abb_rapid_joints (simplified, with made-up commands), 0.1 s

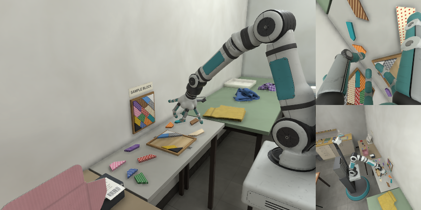R joints 19 13 116 1 21 -111, 607 -182 100, 46 -15 -88, 1 99 -16, 38, tips 0 -27 147, 112 -37 129, 16 22 147, -16 22 147, -109 -35 133. Torso joints 412. Base. Camera 48 778 542, 57 -76 -32, -81 -59 -4
MoveAbsJ [18.6,13.5,116.5,0.8,21.3,-110.9], v10, fine, tool0;
g_MoveTo 38.1;
Set_thumb [0.0,-26.8,146.8];
Set_index [112.4,-36.7,129.4];
Set_middle [15.9,22.1,146.6];
Set_ring [-15.6,22.2,146.6];
Set_little [-108.6,-34.9,133.2];
Set_torso [412.2];
Set_base [0.0,0.0,0.0];

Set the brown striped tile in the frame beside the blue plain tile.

MoveAbsJ [22.0,13.5,117.6,0.0,15.1,-90.7], v300, fine, tool0;
g_MoveTo 37.4;
Set_thumb [0.0,-26.2,146.8];
Set_index [112.7,-36.7,129.0];
Set_middle [15.0,21.8,146.5];
Set_ring [-14.8,21.6,146.5];
Set_little [-111.7,-36.0,130.1];
Set_base [-0.2,0.2,0.0];
